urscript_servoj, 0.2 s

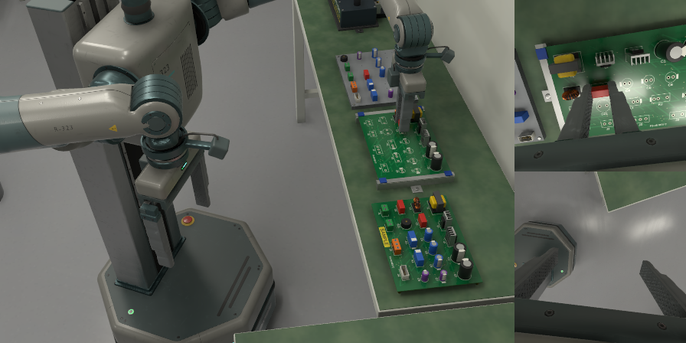R joints 7 123 10 116 128 -90 27, 386 -463 267, 0 0 -100, 0 -100 0, 128. L joints 101 35 -100 97 -81 85 -93, 631 184 47, 0 0 -100, 45 -90 0, 25. Torso joints 599. Base. Camera 805 -1031 1039, -32 65 -69, 93 37 -7
servoj([0.1256, 2.1517, 0.1816, 2.0327, 2.2264, -1.5709, 0.4785]) # right
rq_move(0) # right
servoj([1.7679, 0.6151, -1.7507, 1.6854, -1.4196, 1.4870, -1.6304]) # left
rq_move(205) # left
set_torso([0.599])
set_base([0.000, 0.000, 0.0000])

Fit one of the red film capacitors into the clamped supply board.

servoj([1.7651, 0.6153, -1.7519, 1.6863, -1.4224, 1.4844, -1.6297]) # left
rq_move(255) # left
set_base([0.000, 0.000, -0.0004])
